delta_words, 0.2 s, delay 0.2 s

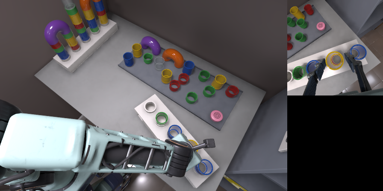R 144 676 95, 33 92 20, 53 0 -85, 70. Base. Camera 827, -4 90 43, 100 5 0

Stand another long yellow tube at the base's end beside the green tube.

R right 39 up 29 away 30 ccw 2
